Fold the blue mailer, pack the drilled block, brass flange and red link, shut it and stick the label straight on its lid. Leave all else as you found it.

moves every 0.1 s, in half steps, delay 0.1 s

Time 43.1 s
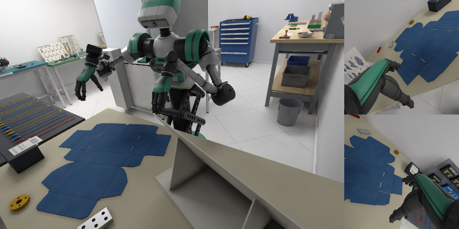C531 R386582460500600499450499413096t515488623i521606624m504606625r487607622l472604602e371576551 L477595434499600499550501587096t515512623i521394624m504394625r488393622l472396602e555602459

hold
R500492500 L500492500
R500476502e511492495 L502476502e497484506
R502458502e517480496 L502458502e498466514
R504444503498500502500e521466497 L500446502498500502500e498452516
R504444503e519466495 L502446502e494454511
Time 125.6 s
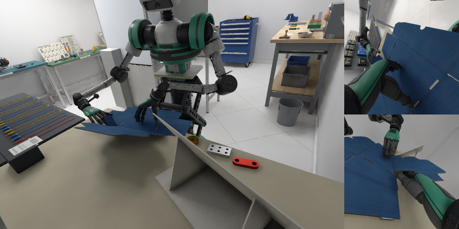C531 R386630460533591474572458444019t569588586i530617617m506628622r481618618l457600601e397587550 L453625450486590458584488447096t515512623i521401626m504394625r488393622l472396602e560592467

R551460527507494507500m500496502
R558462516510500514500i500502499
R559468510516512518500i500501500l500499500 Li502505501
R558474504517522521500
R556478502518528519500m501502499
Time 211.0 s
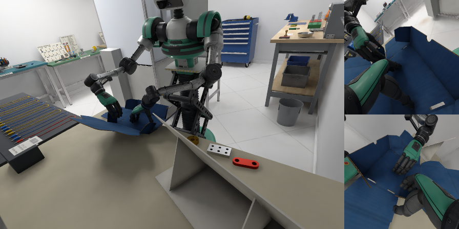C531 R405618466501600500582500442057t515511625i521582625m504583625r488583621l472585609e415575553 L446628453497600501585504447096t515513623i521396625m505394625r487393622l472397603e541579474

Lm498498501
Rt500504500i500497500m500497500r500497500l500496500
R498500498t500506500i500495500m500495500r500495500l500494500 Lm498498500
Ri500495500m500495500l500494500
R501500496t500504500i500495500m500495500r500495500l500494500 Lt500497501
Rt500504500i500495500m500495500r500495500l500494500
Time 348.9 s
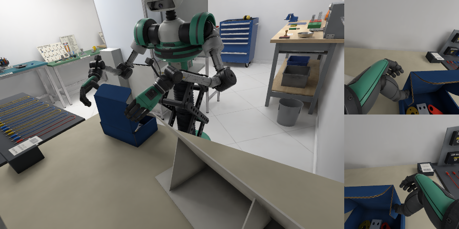C531 R397583443548570447429495429051t514514624i521580625m505580625r487581621l473583609e402586563 L449583407435570528545505589052t514486624i521419625m504419625r488419621l472417609e556583462

R514494486500462502500 L484496510496536499500
R516496488497460504500t503498500 L484498512494536501500
R517498490495460503500t503499500 L486500514494536501500
R519502495495462507500t503500500 L492504517490536503500
R520506499493464509500t504501500 L495508520485534506500
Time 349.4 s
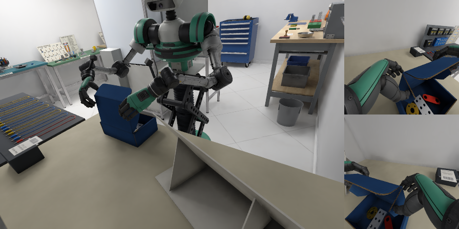C531 R402582440561571467459493409054t514511625i521580625m505580625r487581621l473583609e399580556 L446583410448572546572508569053t515488624i521419625m504419625r488419621l472417609e549578457

R522508505490466513500 L499512522483530508500
R523510507486468514500 L505514525479522509500t502499501
R524516515479478517500t502501500 L510518528474514513500
R523522523473490519500t501502500 L514520528472506516500
R520524529471498520500 L517524526473502519500t500498500r500501500l500501500
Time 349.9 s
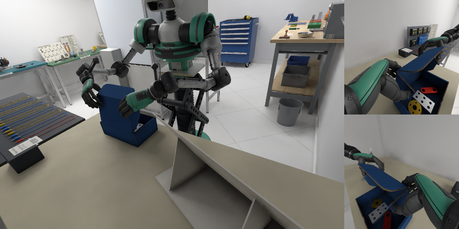C531 R407585441560576476489479403054t517511625i521581625m505580625r487581621l473583609e399580554 L446586416453577544585524547054t516488625i521419625m504419625r488419621l472417609e549581459

R516526528469502520500t500503500 L517526525473498521500t499494499i499504500m500501500r500505500l500505500
R515532526469504520500t499503500 L515530522473496521500t499492499i499505500
R513536524469504518500i500498500 L515534520473496521500
R511536522467504518500i499497500 L514534518471498522500i500505500m500502500r500503500l500502500
R511538520467504520500t499502500 L512536516471498522500t500496500i500505500m500503500l500502500
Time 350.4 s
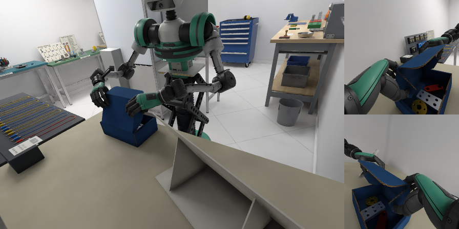C531 R411592448546576455495452413053t516513625i521582625m505580625r487581621l473583609e406589569 L450593421439576524578550538049t515484624i521420625m504420625r488424621l472422609e559590471

R510538517467502522500i500496500 L510536516471498522500r500502500l500502500
R508536515469500520500 L510534514471500520500t500498500r500502500l500502500
R503524508480500511500 L505524507482500512500t500499500r500502500l500502500
R502512502
Lt501500500i500502500
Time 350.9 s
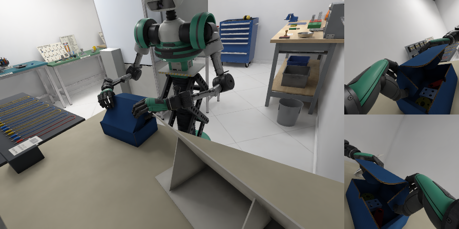C531 R413599451534568435503430429052t515513625i521581626m505580625r487581621l473583609e416596578 L452600424427568506567570524045t515482624i521422625m504423625r488427621l473425609e561597484

Rt500502500 L498502498500500500500
Ri499497499
Lt500501500
R500502500t500503499 L500502500i500501500
R500510500i500497500 L500508500
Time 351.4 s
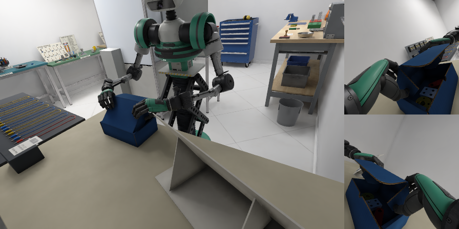C531 R412600451534568435503430429052t515513625i521580625m505580625r487581621l473583609e416596579 L452600424427568506567570524045t515483624i521422625m504423625r488428621l473426609e561597484

R500518500 L500514502
Rt500502500 L498516502
L498516500
R500502498500500502500 L498514500
L500514500
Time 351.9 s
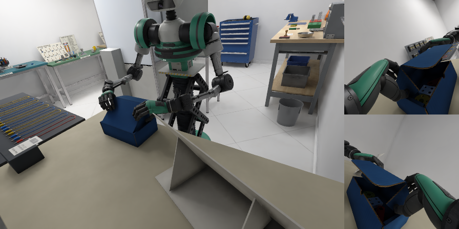C531 R412602451534568435503430429052t515513624i521580625m505580625r487581621l473583609e417597579 L452603424427568506567570524047t515484624i521422625m504423625r488428621l473426609e560597485

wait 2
Rt501502501i500499501
hold
L498508500
Rt501503500i501499500 L498510500
L498514500
hold
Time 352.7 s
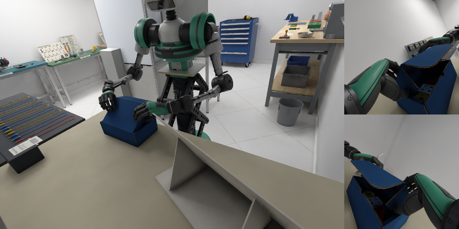C531 R413602451533568435504430429052t515513625i521579626m505580625r487581621l473583609e417597579 L452604424426568506567571524045t516482624i521420625m504423625r488428621l473426609e560598485

Ri500500499
hold
hold
R494496499507492509500
R488492498513482520500t501503499i500501500
R484490498517480525500
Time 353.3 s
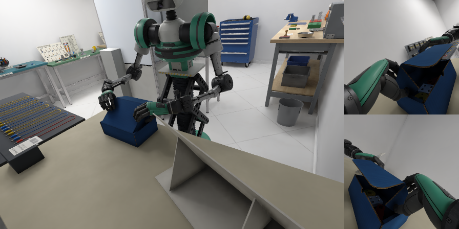C531 R412602451532571438510432427051t515513625i521580625m505580625r487581621l473583609e416596578 L453604424426567506567571524045t516481624i521419625m504423625r488428621l473426609e560598486

R480488499515482522500
R465476501510488514500t501502500
R457464504505498507500t501501500
R475450523503512505500t500498500
R504438545507522509500
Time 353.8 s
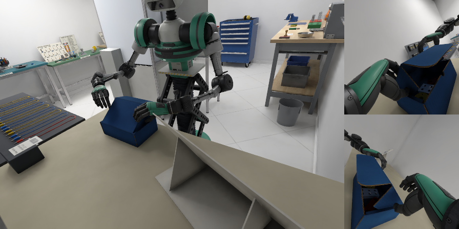C531 R404596453527581448526442423049t516516624i521580625m505580625r487581621l473583609e405589574 L453604424426567506567571524045t516481624i521419625m504423625r488428621l473426609e560598486

R528428560511528512500
R538428562511532512500e492480561
R551448539507534509500e516508528
R563472513503536506500e540536491
R572490490502536502500e562556462
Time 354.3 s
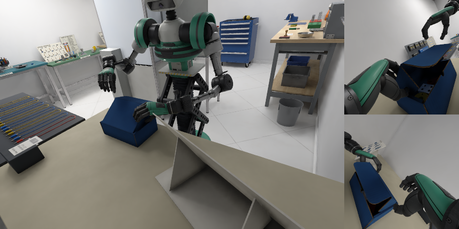C531 R413580466505586449508449414051t515514624i521580625m505580625r487581621l473583609e402585588 L452604424426568506567571524044t516480624i521419625m504423625r488428621l473426609e560598486

R576500476500536500500
R578506464498532500500
R579510456498528502500
R578510450498524502500
R576512448500524502500e576524430
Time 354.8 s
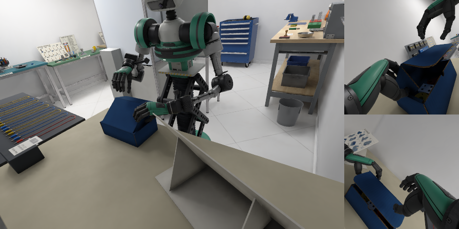C531 R432581458490585449483448416051t515514624i521580625m505580625r487581621l473583609e422599574 L452604424426568506567571524044t516481624i521419625m504423625r488428621l473426609e560597486

R576512450500522502500e546506430
R571514453498520502500e511492433
R541522467498514502500e485488460
R508532483498506502500e481494493
R491538489498500502500e486500514
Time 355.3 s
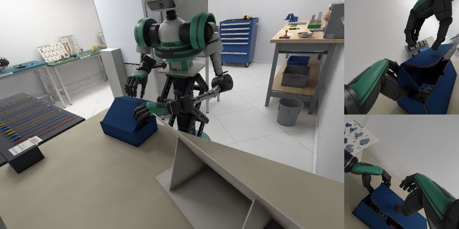C531 R448585447481585450469447421051t515514624i521580625m505580625r487581621l473583609e431600557 L453604424426567506567571524044t517480624i521419625m504423625r488428621l473426609e560597486

R490538486496498501500e492502517
R486536482
R483532477498500500500t499500501
R479528473
R480524471 L496510499
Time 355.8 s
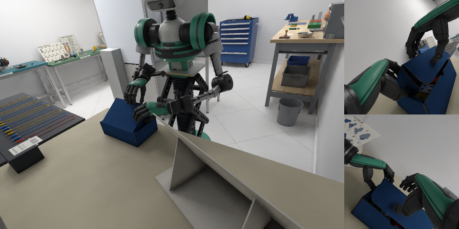C531 R445594443480583448470445422053t516512624i521580625m505580625r487581621l473583609e429600560 L453605424427568506567570524043t516480624i521421625m504423625r488428621l473426609e560598486

R485514480
hold
hold
Rt498503500
R496504497
R499512496506500497500t498504499
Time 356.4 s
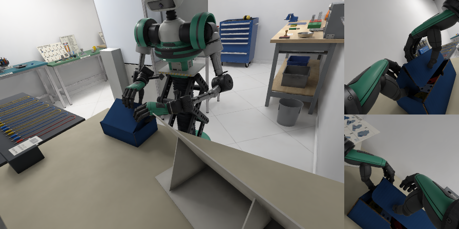C531 R443596440480583448470445422054t516511625i521580625m505580625r487581621l473583609e429600559 L453605424427568506567570524042t516479624i521421625m504423625r488428621l473426609e560598486

R499522496515500494500
R499526496517500494500e490492484
R498526498515500496500e484490488
R498528500510500497500
R500530502508500497500m499500500 Lt498506501i500499500m500498501r500493500l500493500
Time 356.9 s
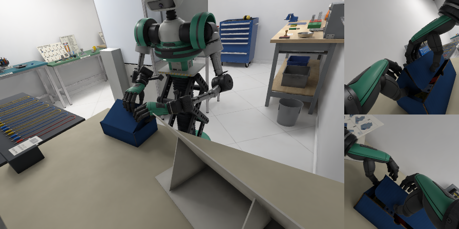C531 R443601441484589458468455417053t515513624i521582625m505580625r487581621l473583609e427599556 L452605424427568506567570524041t516479624i521423625m504423625r488428621l473426609e560597486

Rt499503501i500498501 Lt498510501i500497500m500497501r500491500l500492500
R496514499i500499501m500499500r500498500l500498500 Lt498511501l500493500
Rt500509500i500497500m500498500r500496500l500495500 Lt498513501i500498500
Rt500511499i500496500r500496500 Lt498514500
Rt500510499 Lt498515500
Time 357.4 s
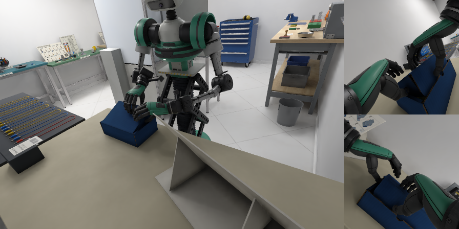C531 R444603441485590459467457416056t515511625i521582625m504582625r487578621l473579609e427599556 L452604424427568506567570524045t516480624i521420625m504420626r488419621l472417609e560597486

Rm500497500 Lt498516500
Ri499495500 Lt498517500
Rt500506500i499496500m500498500 L498510498t498517500
R498506500506500499500t500502500i500499500m500499500 L498498498t498518500
R501504504510500497500t500499500i500501500m500501500r500501500l500501500 L500486498t498519499
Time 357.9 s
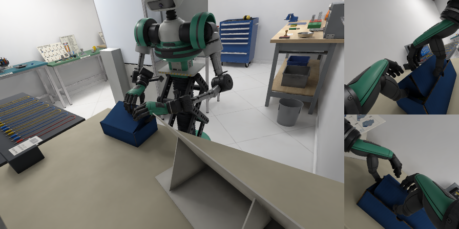C531 R444603441485590459468457416055t516512625i521582625m504582625r487577622l473578609e427599556 L452604424427568506567570524047t515482624i521420625m504420626r488419621l472417609e560597485

R501502506513500496500t500499500i500501500m500501500r500502500l500502500e492494487 L505478497t499518499
R503500508513500496500t499499500i500501500m500502500r500502500l500503500 L513476494
R505498509513500496500t500498500i500502500m500502500r500503500l500503500e484490484 L526480483t500507500
R505496511513500496500t500494500i500504500m500504500r500507500l500507500e482488481 L540482475500498500500t501493501
R505496511513500496500t500491500i500508500m500509500r500515500l500512499e488490484 L548486476499494494500t501487501
